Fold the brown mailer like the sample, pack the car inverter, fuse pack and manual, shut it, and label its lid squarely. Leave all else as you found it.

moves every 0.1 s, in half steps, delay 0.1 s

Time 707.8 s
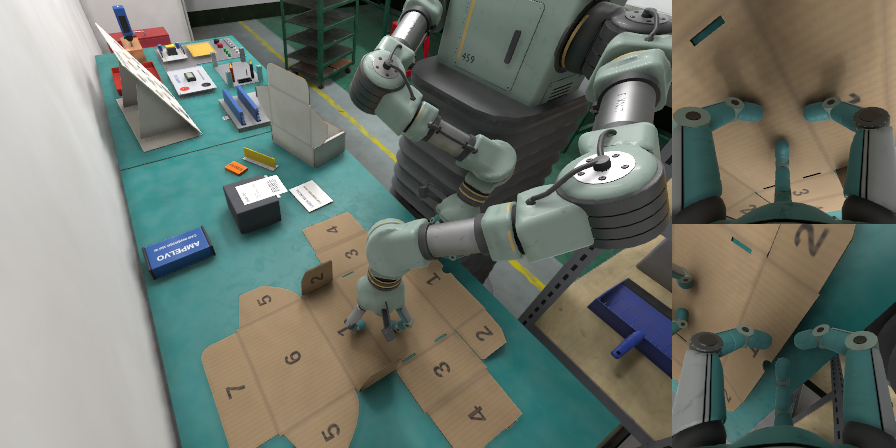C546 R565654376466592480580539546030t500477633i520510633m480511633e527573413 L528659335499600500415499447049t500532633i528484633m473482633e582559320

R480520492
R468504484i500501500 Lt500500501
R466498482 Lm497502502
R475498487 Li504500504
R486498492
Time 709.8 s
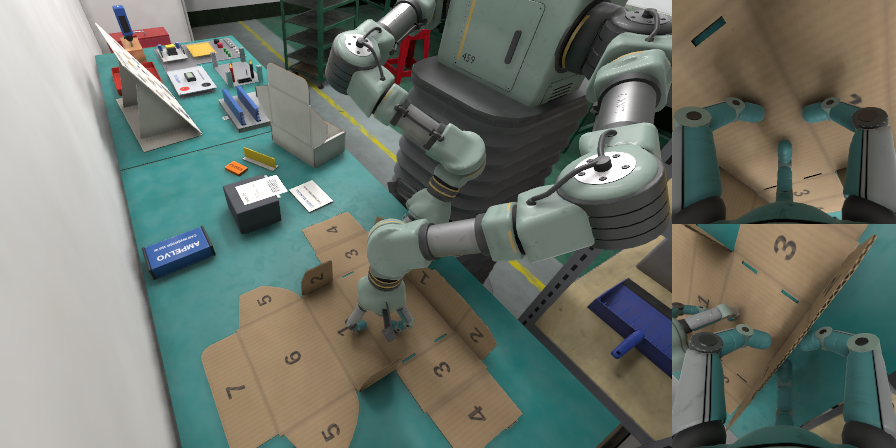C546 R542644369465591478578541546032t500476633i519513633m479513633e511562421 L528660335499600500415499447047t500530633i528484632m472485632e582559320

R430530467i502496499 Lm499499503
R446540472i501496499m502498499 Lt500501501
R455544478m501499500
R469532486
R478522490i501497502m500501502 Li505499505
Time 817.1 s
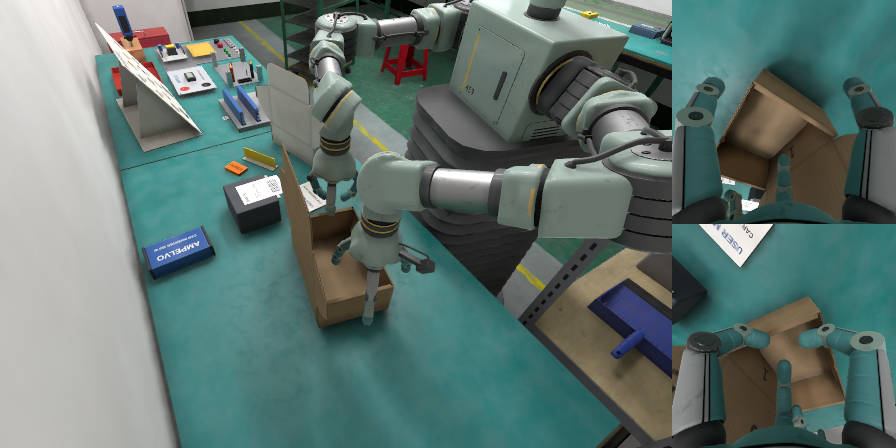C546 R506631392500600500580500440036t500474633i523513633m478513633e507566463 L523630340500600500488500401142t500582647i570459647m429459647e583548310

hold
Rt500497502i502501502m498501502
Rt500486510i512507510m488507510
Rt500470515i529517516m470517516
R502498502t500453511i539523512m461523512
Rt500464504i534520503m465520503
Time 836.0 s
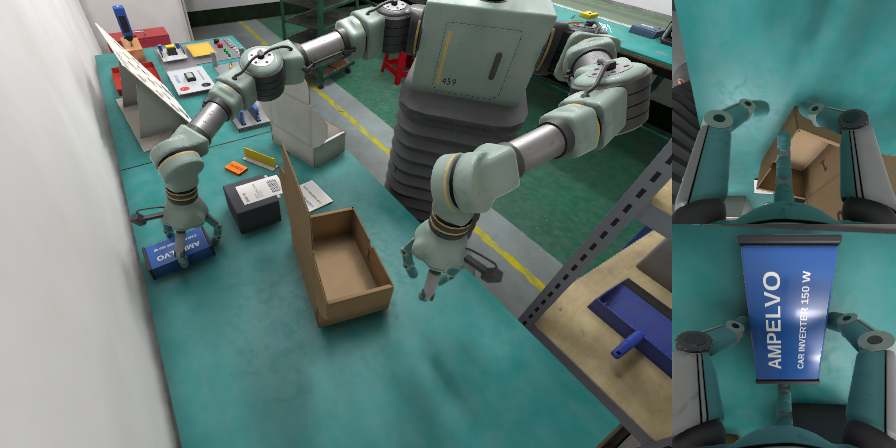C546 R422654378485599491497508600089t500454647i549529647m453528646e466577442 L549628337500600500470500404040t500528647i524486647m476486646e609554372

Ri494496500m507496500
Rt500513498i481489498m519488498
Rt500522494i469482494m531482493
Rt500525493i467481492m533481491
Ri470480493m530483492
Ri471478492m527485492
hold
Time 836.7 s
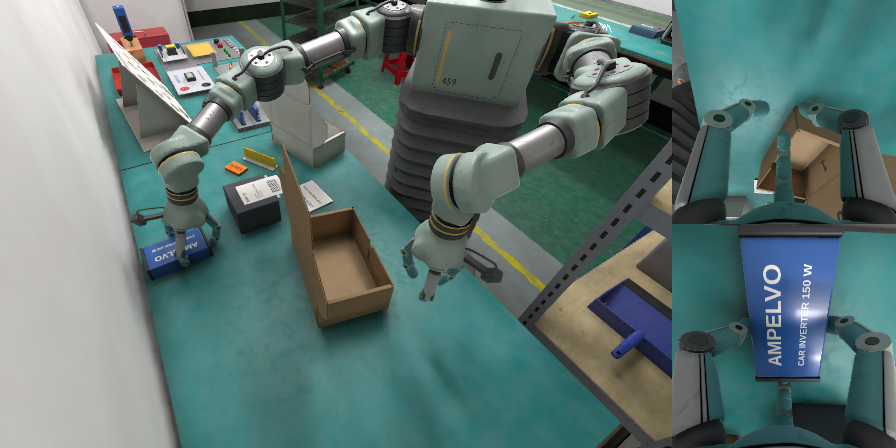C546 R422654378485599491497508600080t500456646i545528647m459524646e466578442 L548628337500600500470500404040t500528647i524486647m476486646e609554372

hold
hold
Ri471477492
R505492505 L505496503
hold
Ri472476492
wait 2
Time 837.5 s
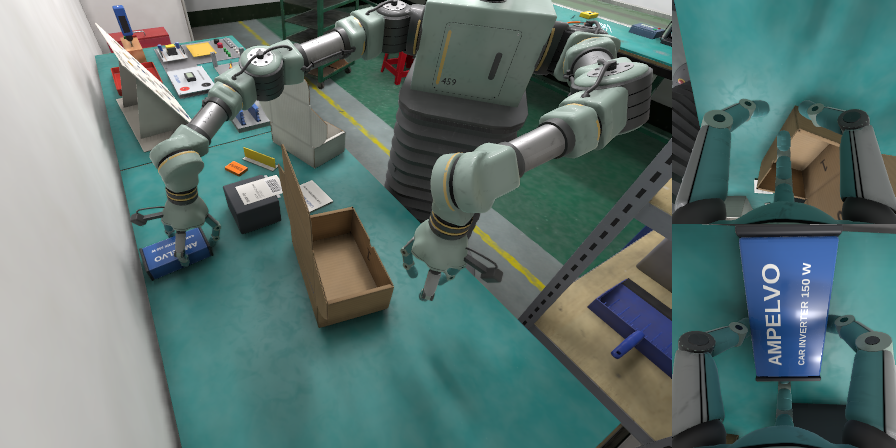C546 R422654378485599491497508600080t500456646i546527647m460524646e466577442 L548628338500600500470500404040t500528647i524486647m476486646e610554372

R507482503
R507464503
R505426503i472476492m525484493
R505392507
R514368518498504500500
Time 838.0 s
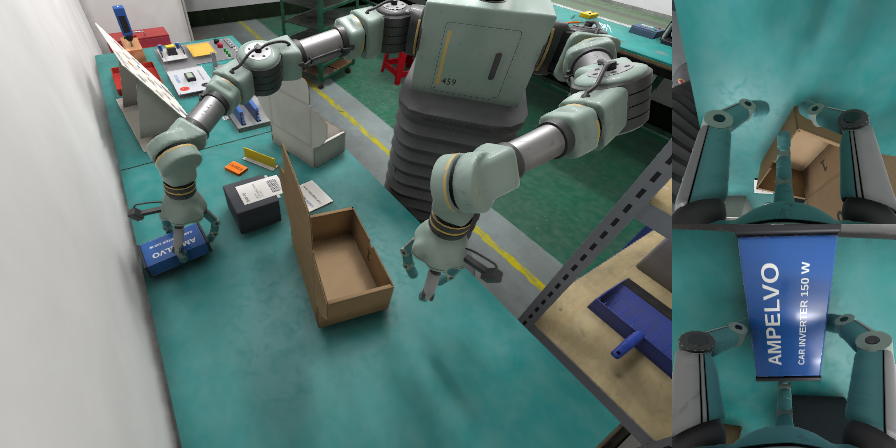C546 R422646378486599491497508600080t500456646i546526647m461524646e464572444 L548628337500600500470500404040t500528647i524486647m476486646e610554372

R527370532498512500500
R546402556500522500500
R564438577500530502500
R578470597500536500500
R584486606500540500500t500525493i472476492m523484493
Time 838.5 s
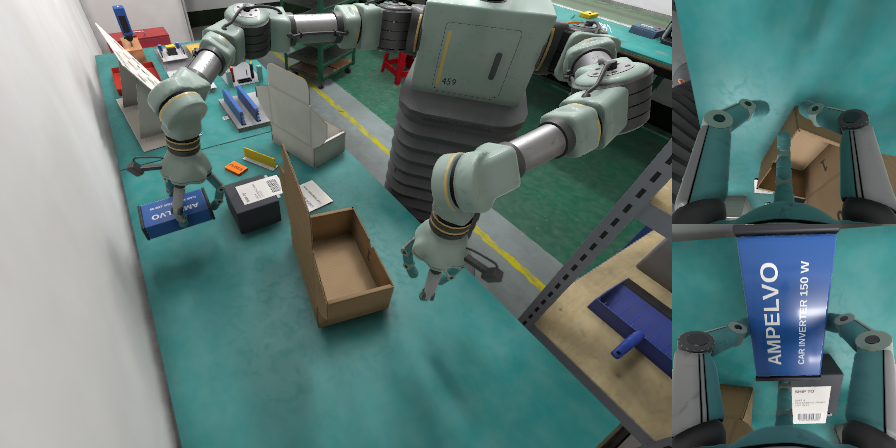C546 R430628389484598493511509599080t500455646i546526647m461524646e456559462 L549628337500600500470500404040t500528647i524486647m476486646e610554372

R589494609500544500500
R591496611502544500500
R590496609502544500500
R592494608500544500500
R597494601500544500500
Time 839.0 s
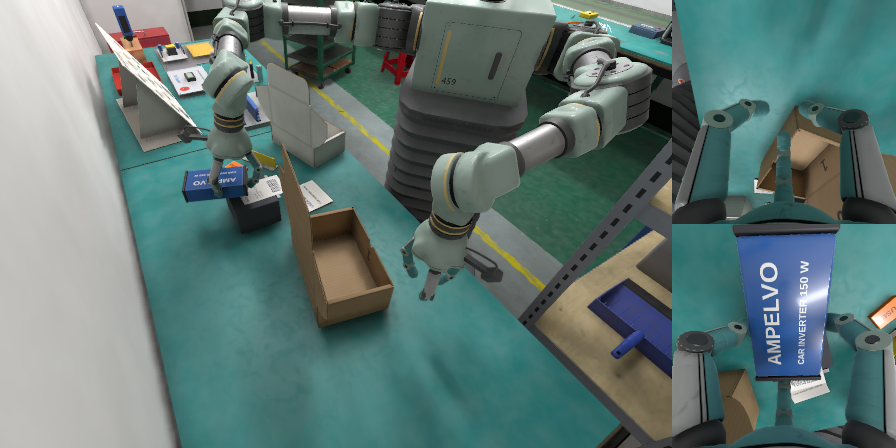C546 R448628411483598498541509591080t500455646i546526647m461523646e452560482 L549628338500600500470500404040t500528647i524486647m476486646e610554372

R604494594500546500500i472476492m522485494e497502549
R615496575502546500500
R625496557502548500500
R634496531502546500500
R638496508502546500500
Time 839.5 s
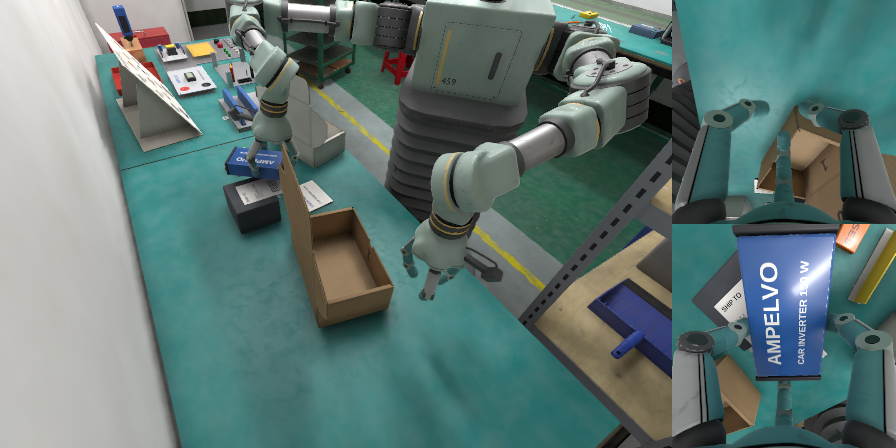C546 R471628426483598504568509573080t500455646i546526647m461523646e451560487 L549628338500600500470500404040t500528647i524486647m476486646e609554372

R635496484500546500500i471475491m521484494
R631496462500548500500
R621496440500548500500
R610496417500546498500m520485494
R592496398500546498500
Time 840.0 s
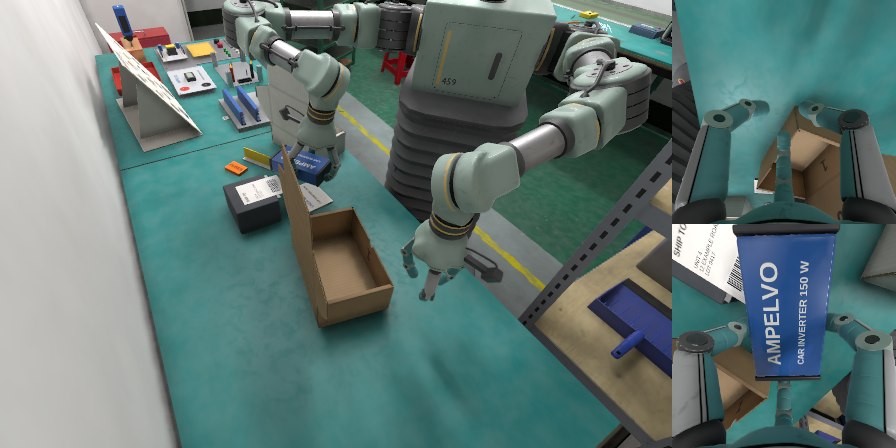C546 R496628418485598509588509547080t500455646i546526647m460523646e456561462 L549628338500600500470500404040t500528647i524486647m476486646e609554372

R577496385500546500500e558506367
R562494378500544500500e565502375
R550494372500544500500
R537496368500544500500i472474491m519485495
R529496366500544500500
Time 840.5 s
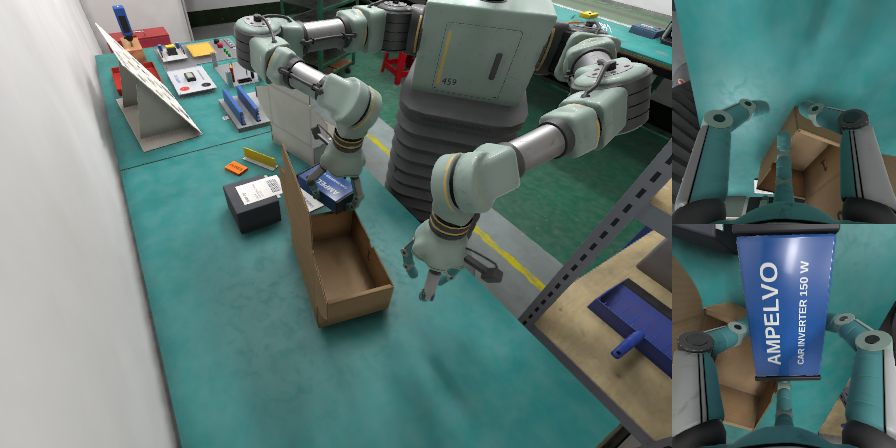C546 R509628393489598514598508517080t500455646i546526647m460523646e469562437 L549628337500600500470500405040t500528647i524486647m476486646e609554372

R518496364500544500500
R510498366498542500500
R503506369498542502500
R499518378498538502500
R499544413498528502500m518486495
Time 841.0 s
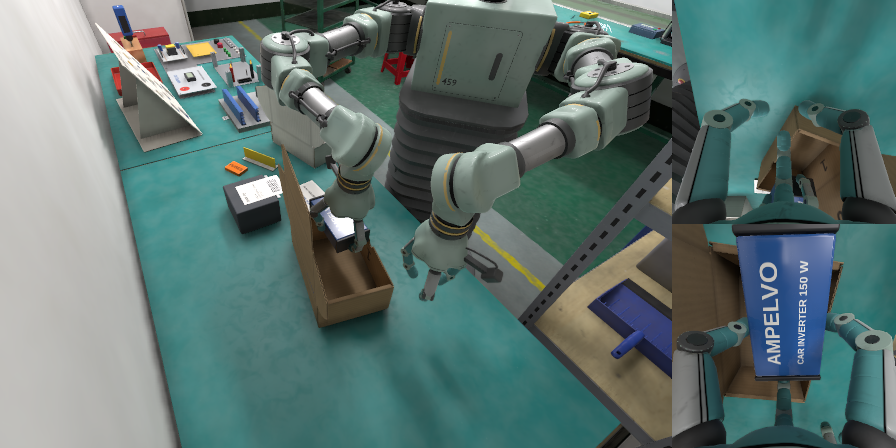C546 R511630365494598517599508486080t500455646i546525647m460523646e485564420 L549628337500600500470500404040t500528647i524486647m476486646e609554372

R499574451
R499598486
R498608500
R499592504
R503568504t501525494i471474491m517486496
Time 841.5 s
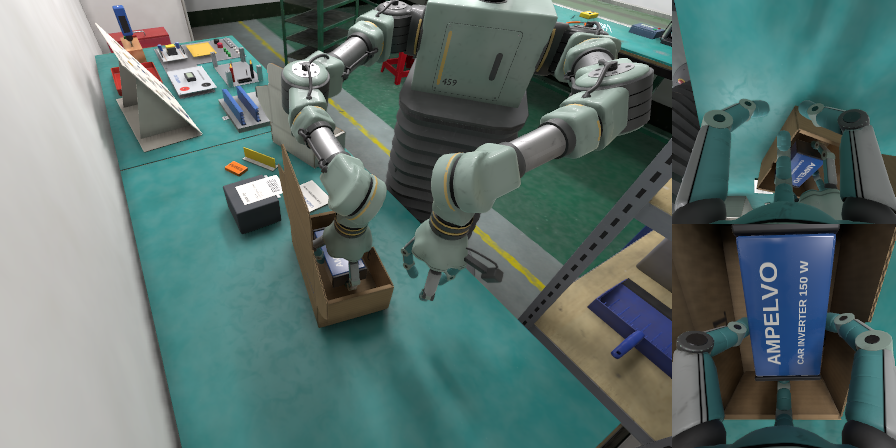C546 R511648359495598517598509480080t500455646i546525647m460523646e492576416 L549628338500600500470500405040t500528647i524486647m476486646e609554372

R502536502
hold
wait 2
Ri472473491m516487496
hold
R500496502
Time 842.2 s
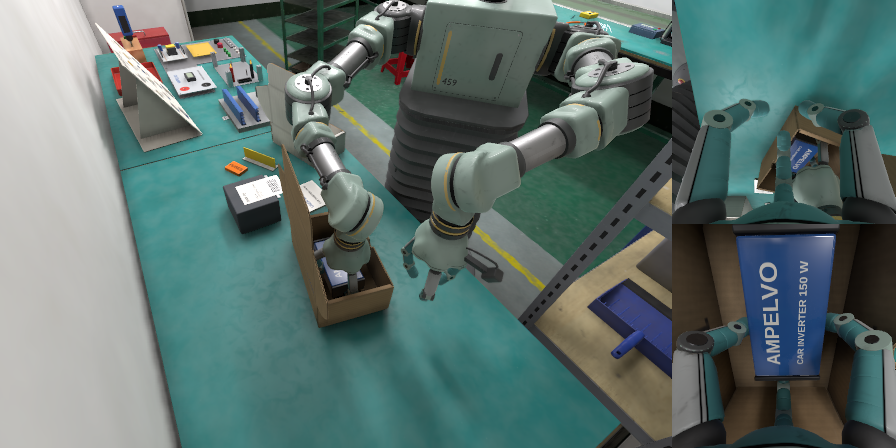C546 R511654359494599516598509480080t500454646i546525647m460522646e492580415 L549628337500600500470500404040t500528647i524486647m476486646e609554372

R500498502
R498498502
hold
Rt501525493m515487496
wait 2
R503498504t501517497i479484496m510492498
Rt500504500i495496500m502498500
Rt500499500i501501500m499501500
Rt500498500i502501500m498501500
Rt500498500i503501500m497502500
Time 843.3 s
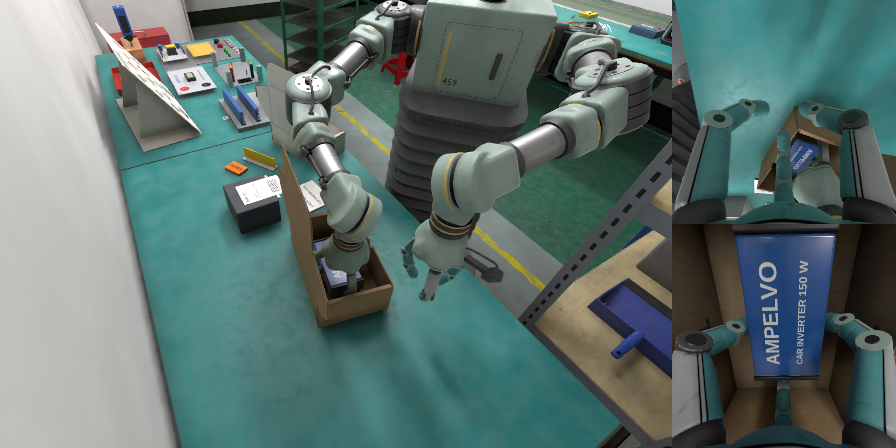C546 R510654359494598516598509480085t500451646i548527647m458523646e493580415 L549628337500600500470500404040t500528647i524486647m476486646e609554372

Rt500494500i505502500m494504500
Rt500486500i510506500m487508500
Rt500489500i506505500m486509500
Rt500494500i501502500m486509500
Ri497499500m488508499
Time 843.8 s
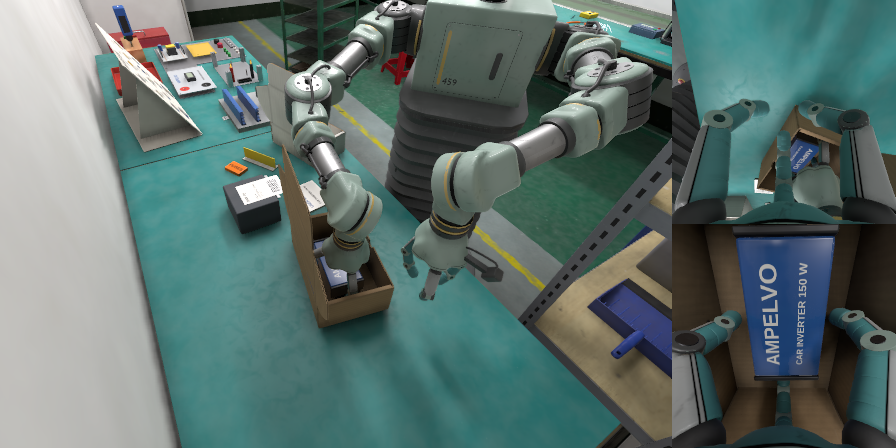C546 R510653359495599516598509480106t500439647i555532647m449529647e492580416 L549628338500600500470500404040t500528647i524486647m476486646e609554372

Rm490507499
Rm492506499
R502502502
hold
Rm496503500
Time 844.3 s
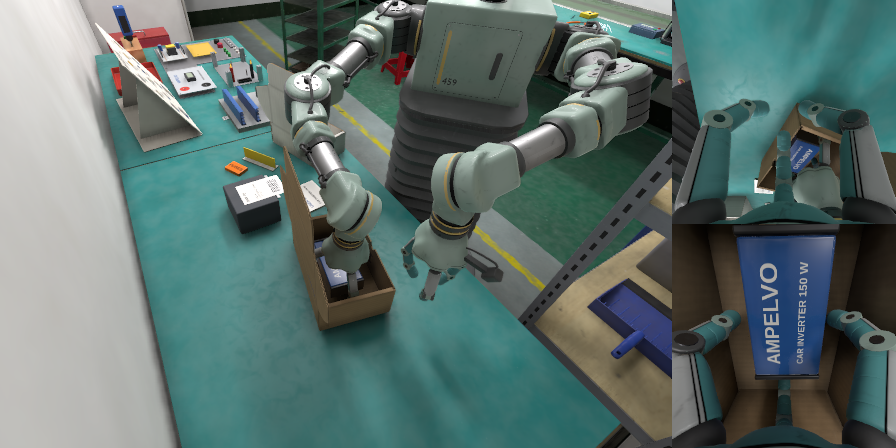C546 R510653359495599515598508480109t500439647i553530647m444533646e492580416 L549628338500600500470500404040t500528647i524486647m476486646e609554372

Rm497502500
R503500504m498501500
R503498504m499500500
R503484504m501499500
R503446504m502499500
R502404502m503498501
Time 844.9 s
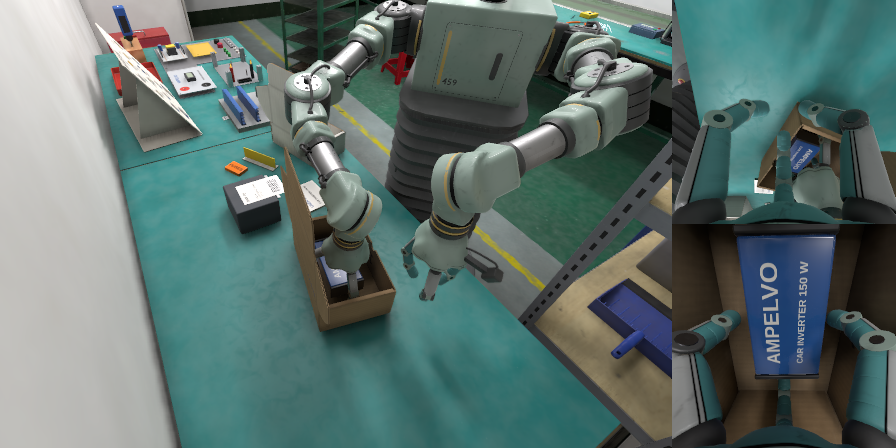C546 R510653359495599516598509480110t500439647i553530647m443533646e492578416 L549628337500600500470500404040t500528647i524486647m476486646e609554372

R502374502m503498501
R503376516m503498501
R503410556500494498500m502498500
R502446595498488498500
R500474626497482496500
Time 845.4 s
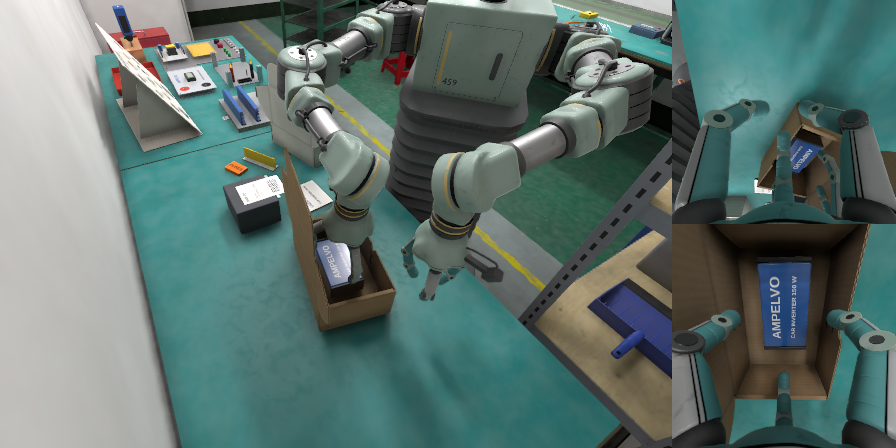C546 R511632363494599516598509481107t500439647i553530647m447531647e484565420 L549628337500600500470500404040t500528647i524486647m476486646e609554372

R496484637497480496500
R490488638497480496500
R486492637497480496500
R477494635497480496500
R469496634497480496500
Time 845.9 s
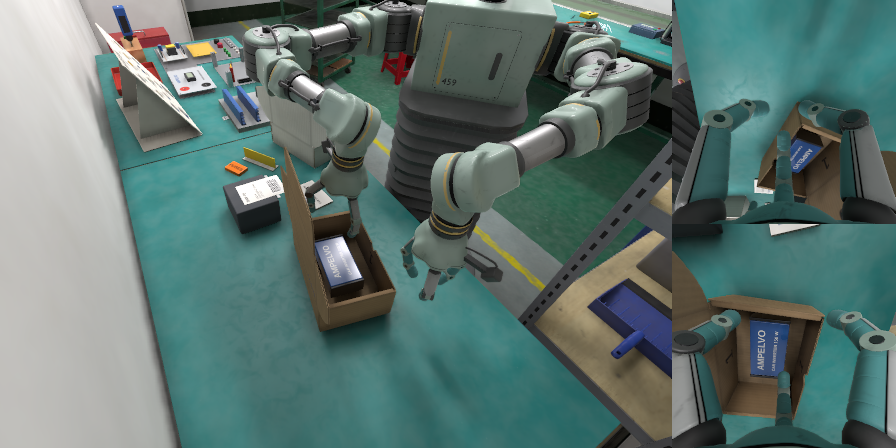C546 R508629390494599512600506495106t500439647i553530647m447530647e467564440 L549628338500600500470500404040t500528647i524486647m476486646e609554372

R458498630497480496500
R447498626497480496500
R433498617497480496500
R421498609497480496500
R411496599497480496500
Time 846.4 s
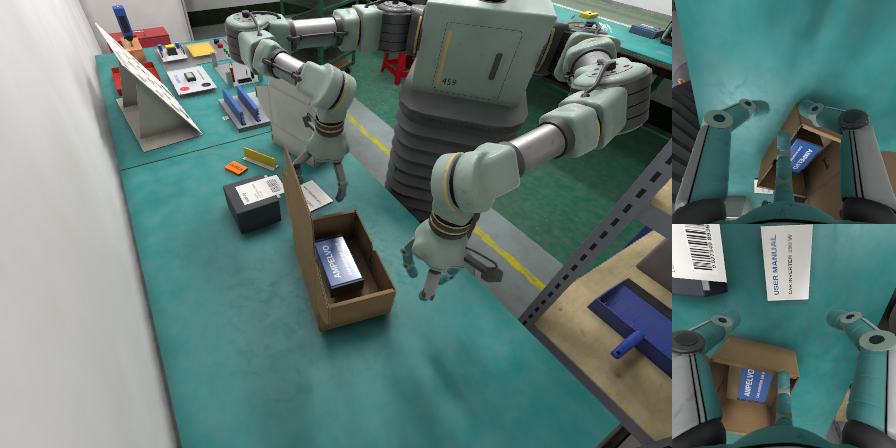C546 R498629415496600508600504509106t500439647i553530647m447530647e454565467 L549628338500600500470500404040t500528647i524486647m476486646e609554372

R402496592497480496500
R396496583498482498500
R391498578498482498500
R388498573496482499500
R386498571496480499500
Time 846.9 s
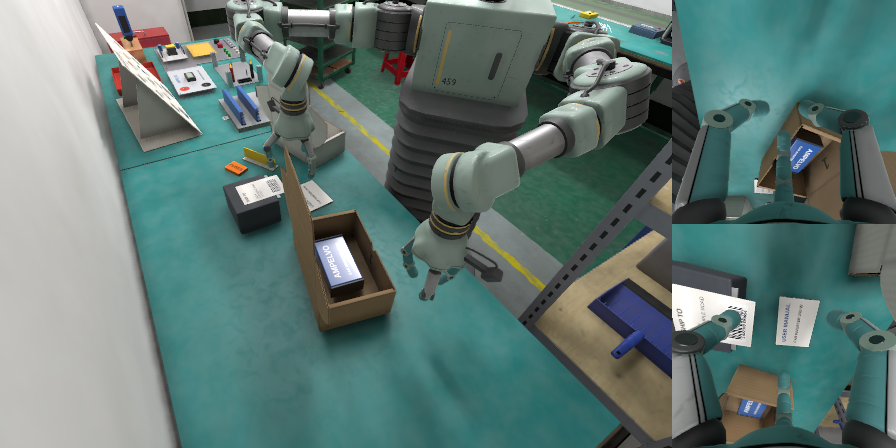C546 R477629433497600505597502522106t500439647i553530647m447530647e451565497 L549628338500600500470500404040t500528647i524486647m476486646e609554372

R383496570496480499500
R383496570498480498500
R383496568498480498500
R385498569498480498500
R385504569496480499500
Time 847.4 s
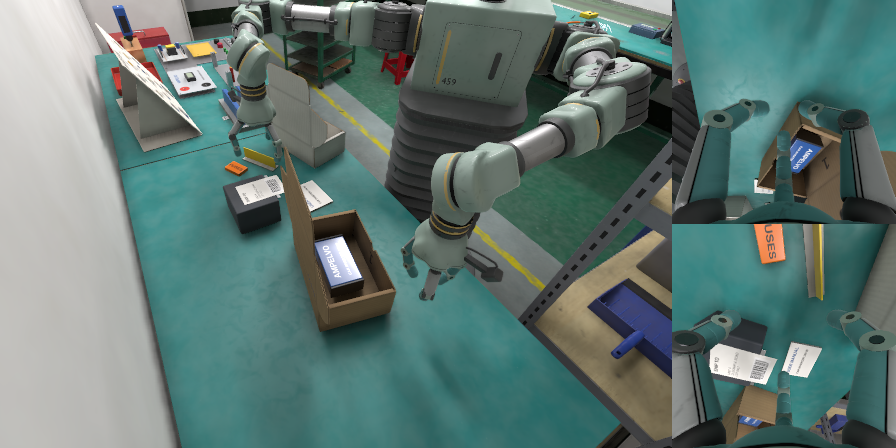C546 R452629447499600502593500536106t500439647i553530647m447530647e455567517 L549628338500600500470500404040t500528647i524486647m476486646e609555372

R394520563496482499500
R418552551496486499500
R445572533498490500500
R473560519
hold
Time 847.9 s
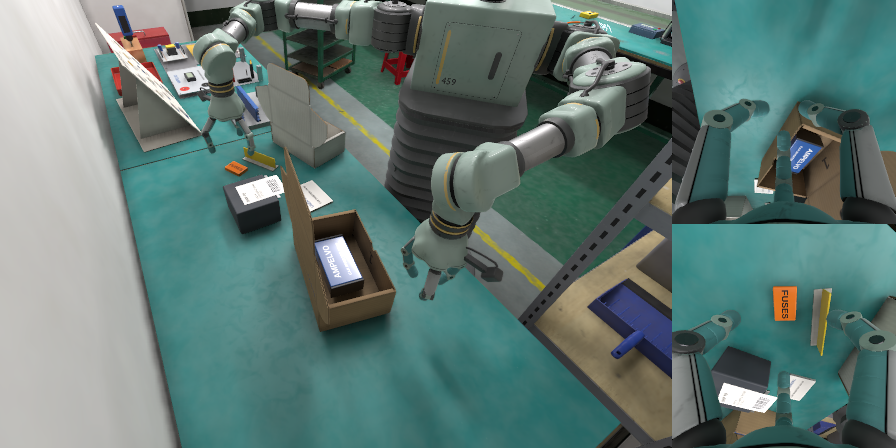C546 R434638457500600500589500545106t500439647i553530647m447530647e457568523 L549628338500600500470500404040t500528647i524486647m476486646e609555372

R500506502
hold
R504498501500500500500
hold
Rt500501500i499500500m501500500
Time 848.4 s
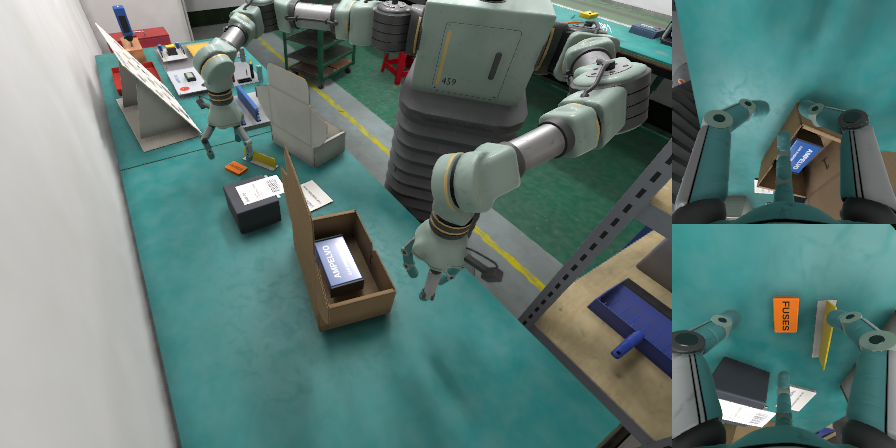C546 R433640458500600500589500546106t500439647i553530647m447530647e457568523 L549628338500600500470500404040t500528647i524486647m476486646e609555372

R502502502t500509500i492496500m508496500
R502512502t500511500i490495500m510494500
R503520504t500510500i490494500m510494500
R503524504t500506500i490494500m510494500
R503524504t500504500i496497500m504498500
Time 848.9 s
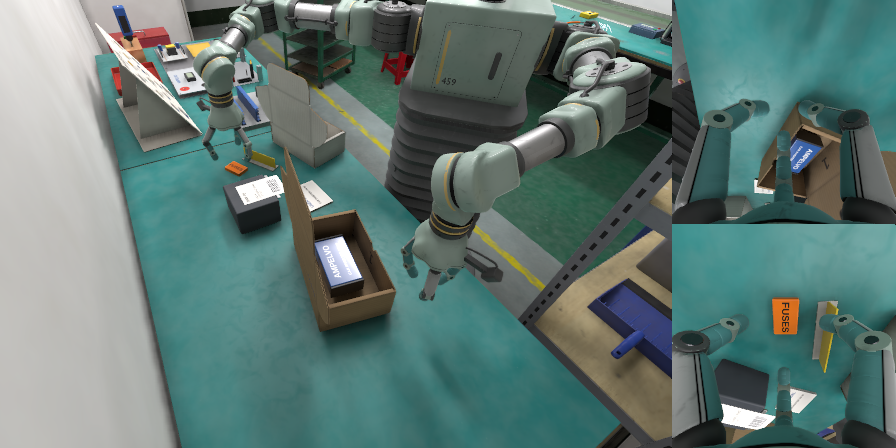C546 R433643458500600500589500546083t500450647i543525647m457524647e457568523 L549628338500600500470500404040t500528647i524486647m476486646e609555372

R501524504t500504500i496497500m504498500
R503526504t500504500i497498500m503499500
R503526504t500505500
R503526504t500504499i495497499m505497499
R503524504t500501500i499500500m501499500
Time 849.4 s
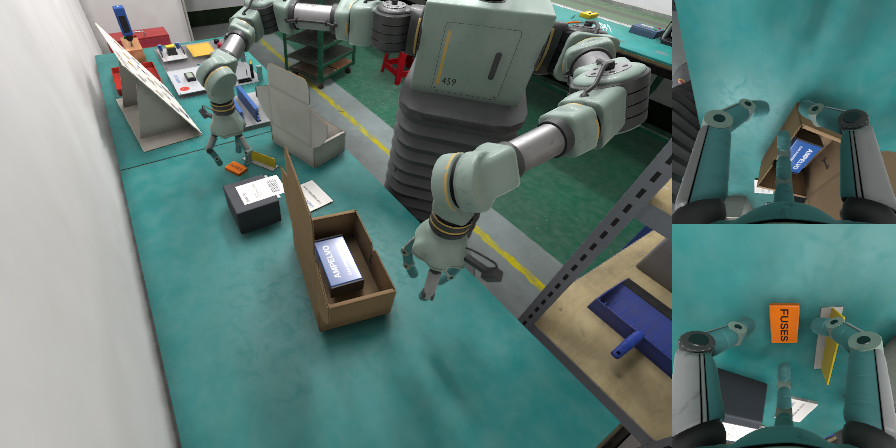C546 R433649458500600500589500546070t500457647i537521647m463522647e457569522 L549628338500600500470500404040t500528647i524486647m476486646e609555372

R502524502t500501500
R502522502
R502516502
R502512502
R502510502
